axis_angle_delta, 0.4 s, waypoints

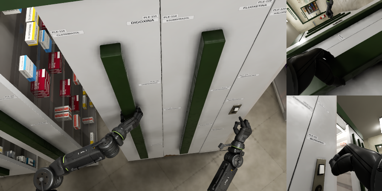R 579 -700 1040, 96 -12 -24, 13 -57 81, 0, tips 24 42 68, 14 43 105, 5 37 64, -8 34 55, -19 33 51. L 619 -175 1220, 96 0 -29, 0 100 0, 56, tips 14 -1 104, 18 -70 105, 4 -70 105, -10 -70 102, -23 -73 92. Camera 161 -265 2375, 42 2 -91, -11 -99 -7

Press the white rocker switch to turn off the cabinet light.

right position: 2.9 -0.2 -2.4; rotation: 0.54 0.79 0.29 0.2; thumb: -0.5 -0.6 -0.1; index: -0.1 -0.2 -0.1; middle: 0.0 0.0 0.0; ring: 0.0 0.0 0.1; little: 0.0 0.0 0.0
left position: -0.1 -0.7 0.0; rotation: -0.88 0.09 -0.47 0.3; gripper: 4.1; thumb: 0.2 -4.6 -1.2; index: -0.1 1.9 -0.3; middle: 0.0 0.9 -0.1; ring: 0.0 0.5 -0.1; little: 0.0 0.3 0.0
